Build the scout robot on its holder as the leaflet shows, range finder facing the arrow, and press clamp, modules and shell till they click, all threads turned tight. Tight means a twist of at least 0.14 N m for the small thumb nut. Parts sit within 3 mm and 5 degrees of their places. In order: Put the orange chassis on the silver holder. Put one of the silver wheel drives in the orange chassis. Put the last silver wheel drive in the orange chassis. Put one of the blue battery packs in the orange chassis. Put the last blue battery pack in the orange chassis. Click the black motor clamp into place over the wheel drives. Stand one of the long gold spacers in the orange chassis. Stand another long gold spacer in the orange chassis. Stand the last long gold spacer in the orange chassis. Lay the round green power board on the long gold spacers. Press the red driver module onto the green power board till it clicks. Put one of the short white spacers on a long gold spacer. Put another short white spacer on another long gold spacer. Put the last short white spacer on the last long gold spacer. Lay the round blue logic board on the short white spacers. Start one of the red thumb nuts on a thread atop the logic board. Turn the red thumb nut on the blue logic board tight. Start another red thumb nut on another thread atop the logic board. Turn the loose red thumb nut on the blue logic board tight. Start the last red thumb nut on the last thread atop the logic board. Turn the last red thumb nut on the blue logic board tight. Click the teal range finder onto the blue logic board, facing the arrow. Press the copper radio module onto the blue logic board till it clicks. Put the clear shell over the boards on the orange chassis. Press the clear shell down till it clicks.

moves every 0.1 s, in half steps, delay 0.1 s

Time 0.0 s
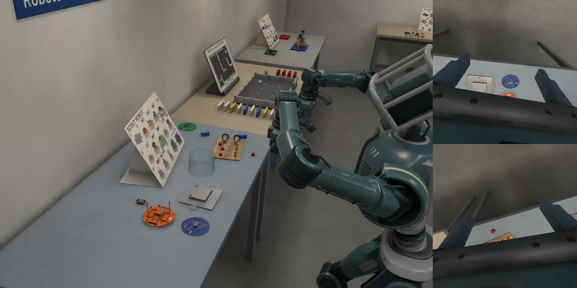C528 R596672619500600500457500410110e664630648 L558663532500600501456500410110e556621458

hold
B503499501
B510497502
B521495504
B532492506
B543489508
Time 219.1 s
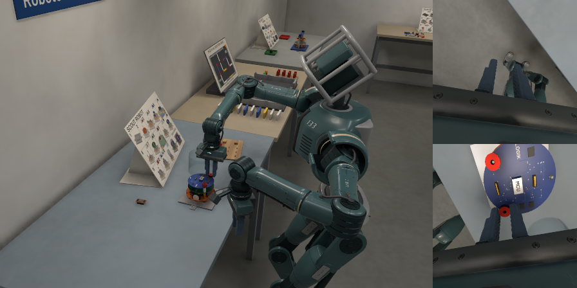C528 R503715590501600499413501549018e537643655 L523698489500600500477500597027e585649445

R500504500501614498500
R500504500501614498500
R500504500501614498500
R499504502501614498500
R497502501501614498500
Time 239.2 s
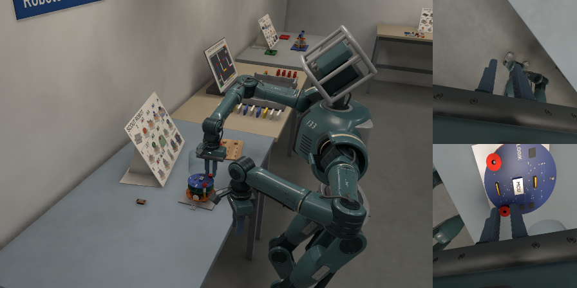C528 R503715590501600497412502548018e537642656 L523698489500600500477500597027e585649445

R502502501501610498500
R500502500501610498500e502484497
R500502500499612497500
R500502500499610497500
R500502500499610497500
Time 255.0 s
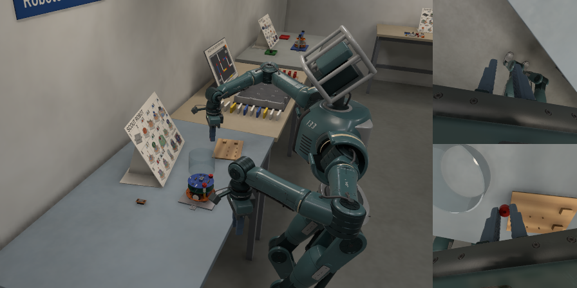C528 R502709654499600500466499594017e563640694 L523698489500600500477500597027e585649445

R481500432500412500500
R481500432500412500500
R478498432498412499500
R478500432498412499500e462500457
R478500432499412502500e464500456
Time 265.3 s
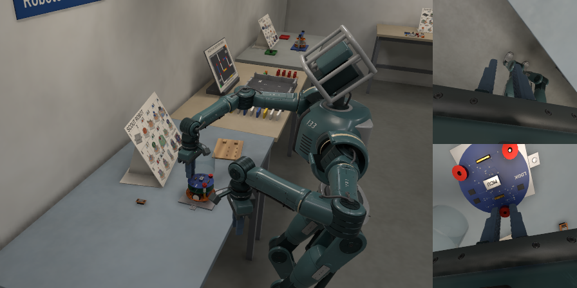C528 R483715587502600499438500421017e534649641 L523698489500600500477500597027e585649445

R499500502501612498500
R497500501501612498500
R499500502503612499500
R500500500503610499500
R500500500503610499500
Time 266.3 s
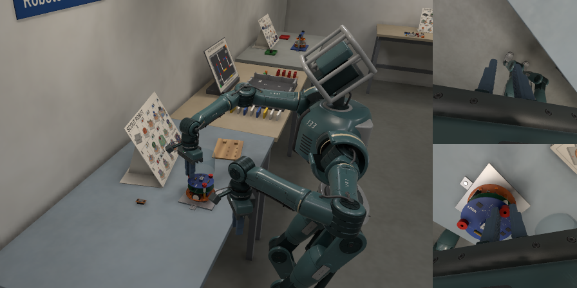C528 R482715588502600499455502589017e534646640 L523698489500600500477500597027e585649445

R500500500501610498500
R500500500501610498500
R500500500503610499500
R502500501503612499500
R502500501503610499500e500484490
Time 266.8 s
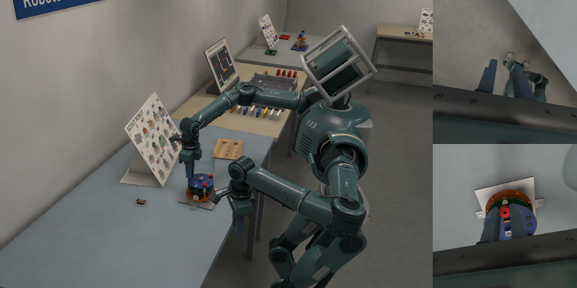C528 R482715588502600499551500586017e534644640 L523698489500600500477500597027e585649445

R502500501501610498500
R501500498502610497500
R501500498502612497500
R501500498501612498500
R501500498501610498500
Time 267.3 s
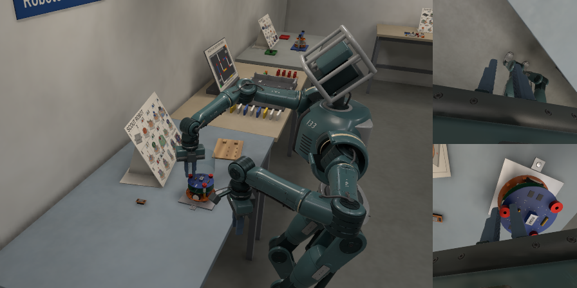C528 R482715588502600499600498504017e535641638 L523698489500600500477500597027e585649445

R500500500501604498500
R500500500501566498500
R500500500501526498500
hold
hold
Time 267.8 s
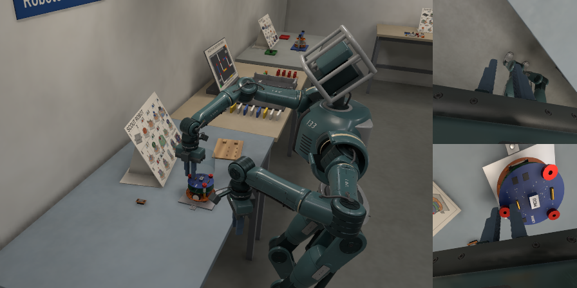C528 R483715588502600499590498456017e535640637 L523698489500600500477500597027e585649445

R500500500500454500510
R500500500499410502508
R501500498497390501500
R501500498498388499500
R500500500500388500500
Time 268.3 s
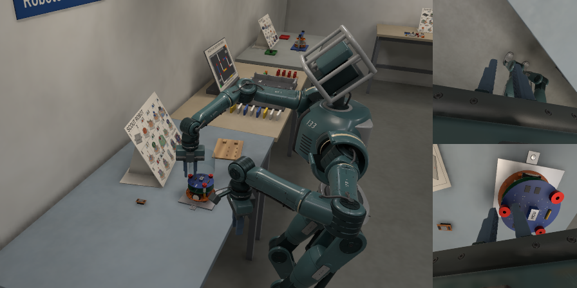C528 R483715588502600499597498525025e535642638 L523698489500600500477500597027e585649445

R500500500499388502500
R500500500497388501500
R500500500497388501500
R500500500499388502500
R500500500499388502500
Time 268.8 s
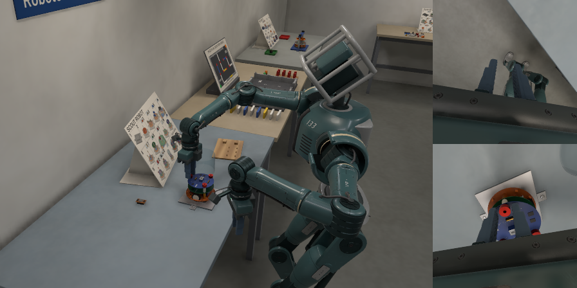C528 R483715588502600499529501596025e534645640 L523698489500600500477500597027e585649445

R500502500499388502500e498502499
R500502500497388501500
R500500500497386501500
R500500500498388499500
R500500500499388502500
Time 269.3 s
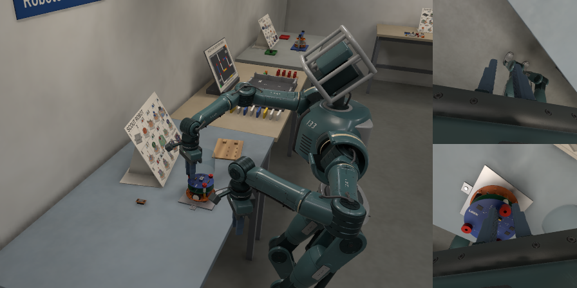C528 R483715588502600499434502575025e534647640 L523698489500600500477500597027e585649445

R501500498499388502500
R500500500499390502500
R500500500498390499500
R500500500498388499500
R500500500497388501500
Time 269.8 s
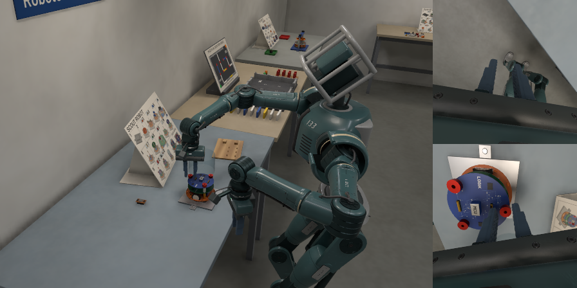C528 R483715588502600499401502484025e534649641 L523698489500600500477500597027e585649445

R500500500499388502500
R500500500499388502500
R500500500497388501500
R499502502498388499500
R499500502499388502500
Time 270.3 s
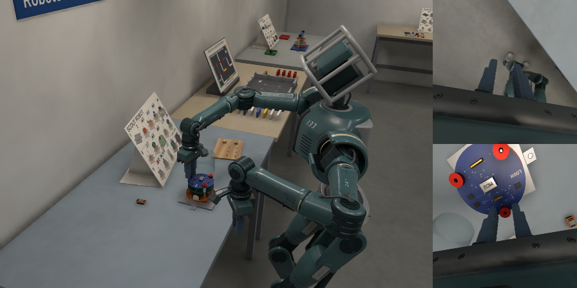C528 R483715588502600499461500408025e534651641 L523698489500600500477500597027e585649445

R501500498499388502500
R500500500497388501500
R500500500498396499500
R500500500500432500500
hold
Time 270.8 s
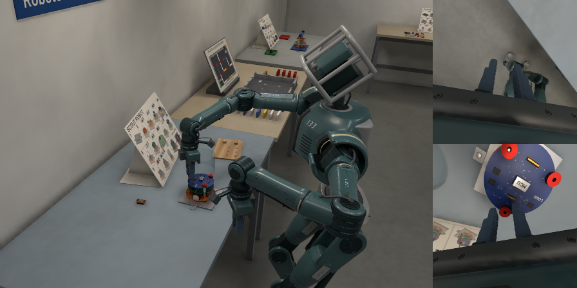C528 R483715588502600499547498412025e534652642 L523698489500600500477500597027e585649445

hold
R500500500500500500500
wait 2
R500500500500508500475
R500500500500522500500
R500500500500556500500e500492500
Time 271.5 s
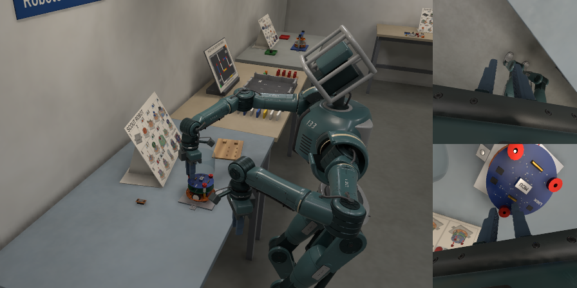C528 R483715588502600499543498410018e534652642 L523698489500600500477500597027e585649445

R500500500501590498500
R498500499503608499500
R498500499503610499500
R498500499502610501500
R497500501502610501500
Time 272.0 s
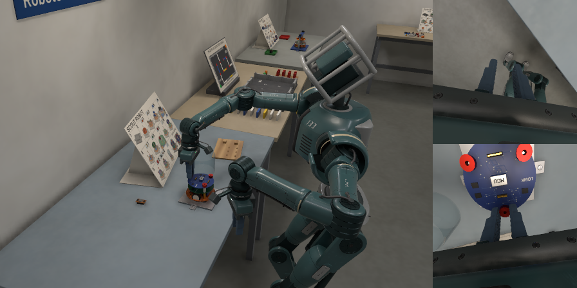C528 R483715588502600499456500410017e534651641 L523698489500600500477500597027e585649445

R497500501503612499500
R499500502503612499500
R499500502503610499500e501486496
R499500502503610499500
R499500502503612499500
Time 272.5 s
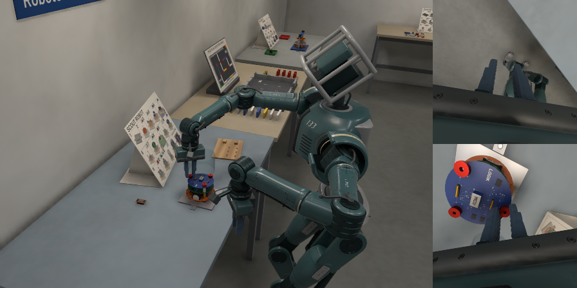C528 R482715588502600499401502489017e534648640 L523698489500600500477500597027e585649445

R499500502503612499500
R499500502501610498500
R501500503503610499500
R501500503503612499500
R501500503503610499500
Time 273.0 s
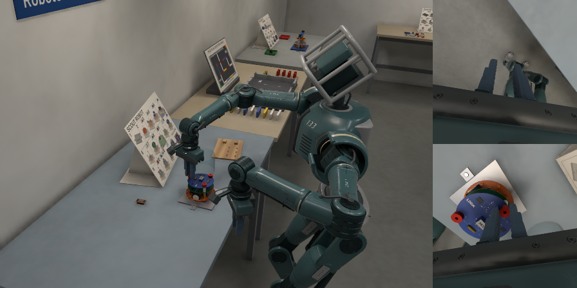C528 R482715588502600499437502578017e534647640 L523698489500600500477500597027e585649445

R501500503503612499500
R501500503503610499500
R501500503503610499500e502486497
R502500501503610499500
R503500502503610499500
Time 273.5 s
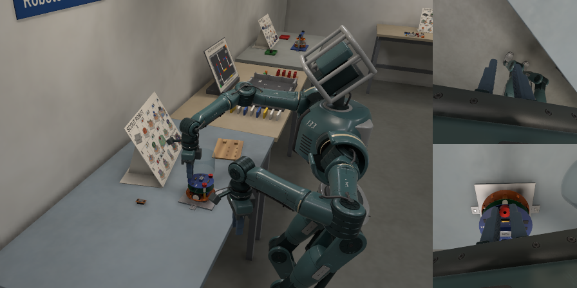C528 R482715588502600499532501595017e534645640 L523698489500600500477500597027e585649445

R502500501501612498500
R502500501501612498500
R502500501502610497500
R502500501502610497500
R502500501504610498500
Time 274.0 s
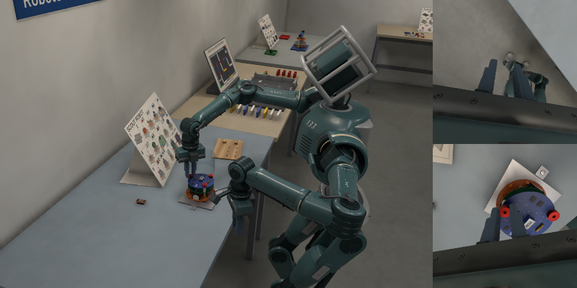C528 R483715588502600498597499524017e535642639 L523698489500600500477500597027e585649445

R501500498504612498500e503482485
R501500498501604498500
R501500498501566498500
R501500498500526500500
hold
